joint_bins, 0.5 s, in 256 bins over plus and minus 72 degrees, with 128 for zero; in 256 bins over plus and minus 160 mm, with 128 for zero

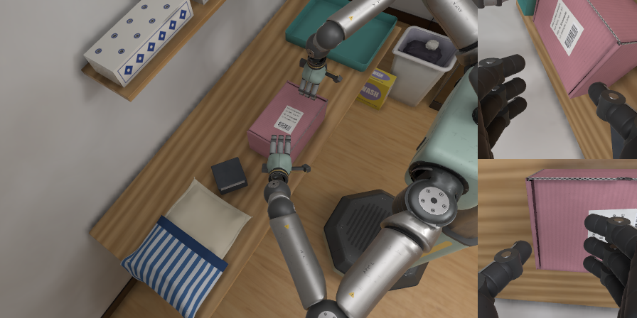R joints 123 14 -118 98 -73 25 75, 533 -90 278, 4 -11 -99, -6 99 -11, 49, tips 0 -34 145, 23 33 147, 0 33 146, -23 33 147. L joints 94 86 -105 129 -23 12 74, 497 192 277, 43 -76 -50, -24 43 -87, 59, tips 0 39 145, 23 -38 146, 0 -38 146, -23 -38 147. Torso joints 753. Base. Camera 219 620 1276, 34 -29 -90, -81 -58 -12

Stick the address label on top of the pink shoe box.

done
